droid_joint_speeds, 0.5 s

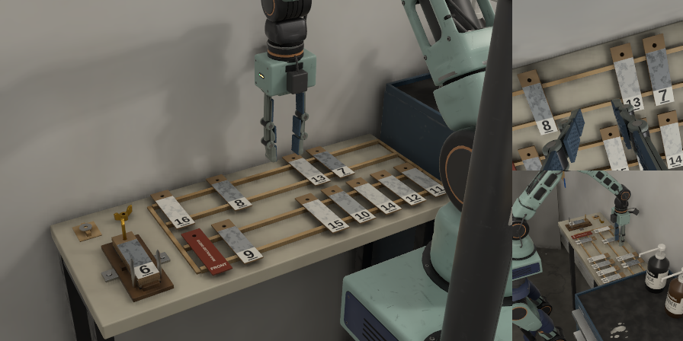R joints 2 37 0 97 0 46 -2, 550 -20 91, 0 0 -100, 0 -100 0, 44. Torso joints 396. Base. Camera -452 579 738, 76 -41 -51, -48 -88 -1

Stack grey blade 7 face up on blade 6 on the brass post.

[0.34, 0.26, -0.01, -0.34, 0.01, 0.07, -0.35, 0.68, 0.000, 0.000, 0.000, 0.000]
